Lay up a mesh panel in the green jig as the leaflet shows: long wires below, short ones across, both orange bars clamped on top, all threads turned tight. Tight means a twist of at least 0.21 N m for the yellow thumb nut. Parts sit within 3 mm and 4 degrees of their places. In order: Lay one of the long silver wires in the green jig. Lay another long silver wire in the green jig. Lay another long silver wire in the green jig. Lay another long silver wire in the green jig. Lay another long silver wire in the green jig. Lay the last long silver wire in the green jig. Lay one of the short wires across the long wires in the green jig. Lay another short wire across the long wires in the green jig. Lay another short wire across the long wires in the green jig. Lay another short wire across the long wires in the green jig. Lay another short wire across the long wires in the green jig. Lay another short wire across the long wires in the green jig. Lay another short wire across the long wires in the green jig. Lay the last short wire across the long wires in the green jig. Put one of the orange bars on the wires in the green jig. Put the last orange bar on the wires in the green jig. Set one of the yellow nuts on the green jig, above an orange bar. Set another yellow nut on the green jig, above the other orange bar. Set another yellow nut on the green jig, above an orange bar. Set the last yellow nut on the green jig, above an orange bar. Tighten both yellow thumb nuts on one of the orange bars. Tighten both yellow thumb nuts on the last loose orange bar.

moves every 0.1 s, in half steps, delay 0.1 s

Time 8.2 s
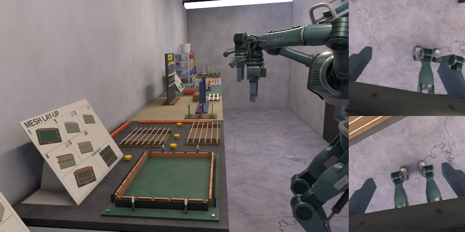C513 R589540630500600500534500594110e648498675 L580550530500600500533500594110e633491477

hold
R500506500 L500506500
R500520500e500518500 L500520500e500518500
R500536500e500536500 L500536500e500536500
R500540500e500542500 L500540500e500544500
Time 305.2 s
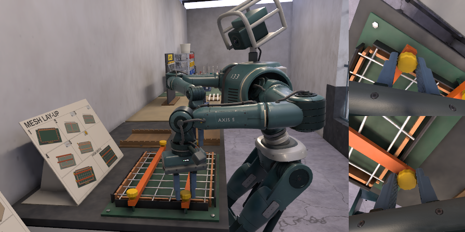C513 R521596532500600500452500588031e499533603 L505597422500600500400500500031e580538416

R502500499500602500500 L500500502500604500500
R502500499500602500500 L500500502500604500500
R503500497502602500500 L500500502498604500500
R501500496502602500500e502488492 L498500501498604500500
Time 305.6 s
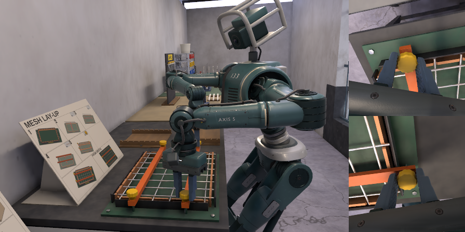C513 R521596532500600500526500597031e499533603 L505597422500600500428500569031e580538416

R501500496500602500500 L498500501498604500500
R501500496500602500500 L497500503500604500500
R501500494500602500500 L497500503498604500500
R501500494500602500500 L497500503498604500500
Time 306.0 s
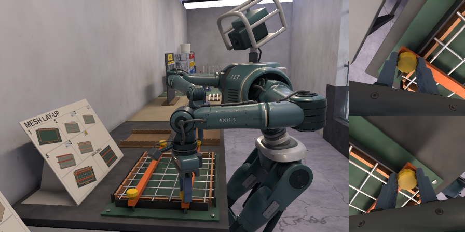C513 R521596532500600500585500552031e499531603 L505598422500600500495500600031e580539416

R499500494498602500500 L497500503500604500500
R499500494498604500500 L497500503500606502500
R499500494498602501500 L497500505500604502500
R497500493498602501500 L497500505500604502500
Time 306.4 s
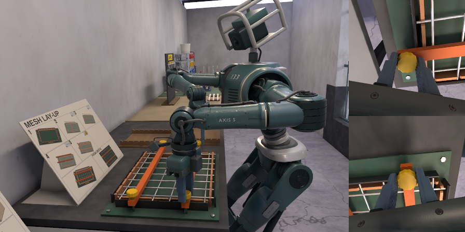C513 R521596532500600501598500479031e499530603 L505598422500600500566500576031e580538416

R497500493500602502500 L497500505500604502500
R497500493500604502500 L499500506500606502500
R497500495500604502500 L499500506500606502500
R497500495500602502500 L499500506500604500500
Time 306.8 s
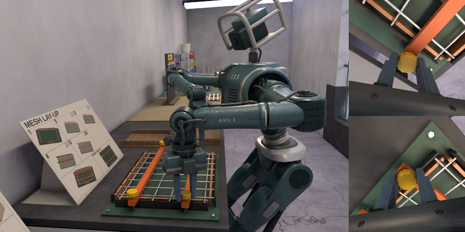C513 R521596532501600501564500423031e499530603 L505598422500600500598500519031e580538416

R495500495500602502500e501488496 L499500506500604500500
R495500497501596502500 L499500506500598500500
R495500497501560502500 L501500506500562500500
R497500497500524502500 L501500506502524500500
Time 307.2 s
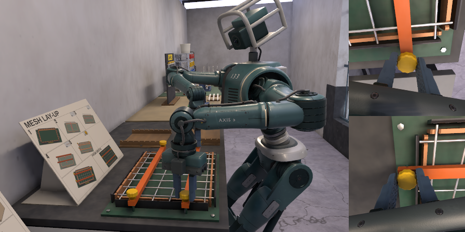C513 R521596532501600500495500400031e499528602 L505598422500600500585500448031e580538416

hold
hold
R499500498500546502500 L501500506500548500500
R499500498500582502500 L501500506500586500500
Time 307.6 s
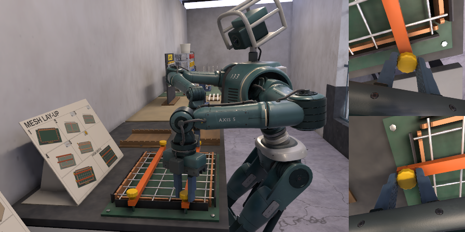C513 R521596532500600500482501402031e499528602 L505598422500600500578500437031e580538416

R500500498500564500500 L501500506500566498500
R501500496
L499500504502508500500
hold
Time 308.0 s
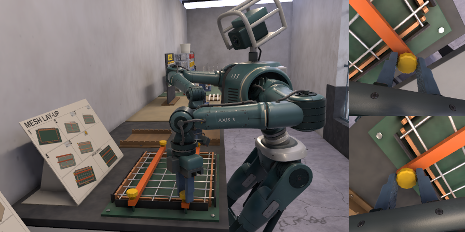C513 R521596532500600501449501414031e500527602 L505598422500600500550500414031e580538416

hold
R501500496498502500515 L499500504502502500515
hold
hold
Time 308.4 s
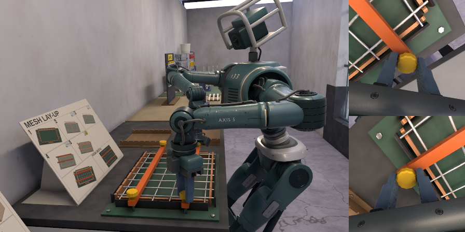C513 R521596532500600500448500415038e500527602 L505598423500600500550500413039e580538416

hold
hold
hold
R500482500 L500476500
R500460500 L503450503
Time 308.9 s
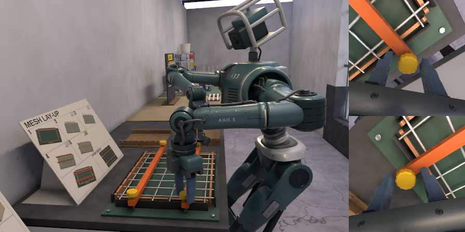C513 R521596531501600500448500415046e500527602 L505597423500600501549501413046e580538416

R500436500502496500500 L516426512
R500420500502492500500 L528412521e519474498
R500412500500482500500 L540410530
R498416500500476500500 L547420536
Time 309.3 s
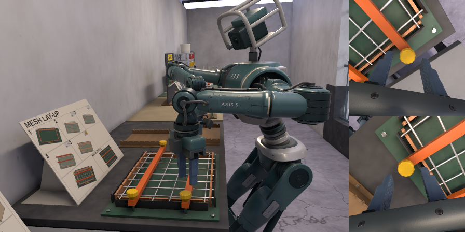C513 R521581531500600500452500412046e501519604 L509580426499600500549501413046e585532416

R498434500500480500500 L542440532
R500456500500486500500 L529458523
R500478500500492500500 L516480512
L505494503
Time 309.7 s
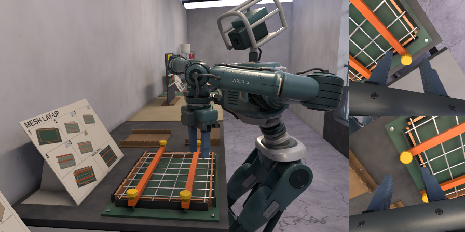C513 R521568532500600500464500407046e502514604 L517568432499600500549501413046e590526417

hold
hold
hold
hold
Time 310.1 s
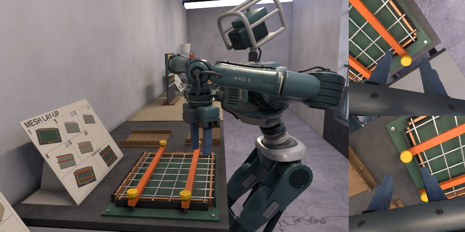C513 R521568531500600500465500406046e502514604 L517568432500600501549501413046e590526417

hold
hold
hold
hold
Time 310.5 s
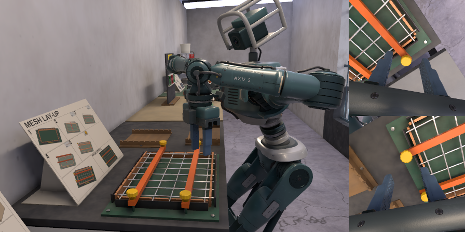C513 R521568531500600500465500407046e502514604 L517568432500600501549501413046e590526417

done
